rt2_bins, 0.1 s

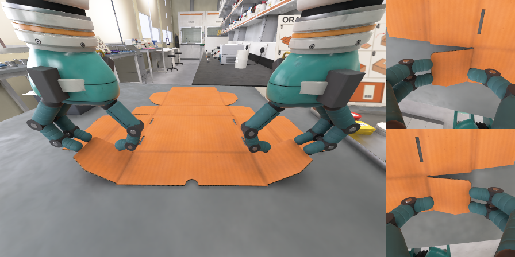R 356 -153 39, 2 -12 -99, -2 -99 12, 47, tips 0 -32 129, 12 32 131, -12 33 131. L 361 155 41, 2 13 -99, -1 -99 -13, 47, tips 0 32 130, 12 -32 131, -12 -32 131. Base. Head 0 34. Camera 196 0 192, 83 0 -56, 0 -100 0

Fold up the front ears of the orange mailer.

0 128 136 134 132 128 129 193 128 128 128 128 128 128 128 127 127 128 121 134 124 127 128 180 128 128 128 128 128 128 128 128 128 128 128 128 128 128
